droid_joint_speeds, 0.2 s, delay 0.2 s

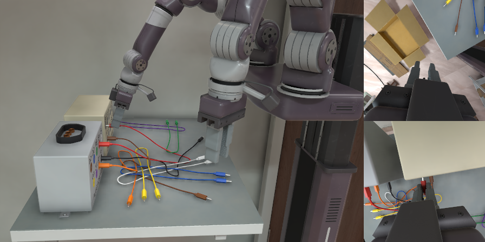R joints -14 56 8 86 -20 14 32, 573 -77 124, 31 0 -95, 0 -100 1, 12. L joints 40 20 14 117 7 28 -92, 325 397 238, 4 -4 -100, -71 -70 0, 25. Torso joints 860. Base. Camera 465 989 524, -10 -93 -34, -99 10 4

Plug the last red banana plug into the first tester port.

[0.00, 0.00, 0.01, 0.00, -0.01, -0.01, 0.01, 1.00, 0.00, 0.00, 0.00, 0.00, 0.00, 0.00, 0.00, 0.74, 0.000, 0.000, 0.000, 0.00]
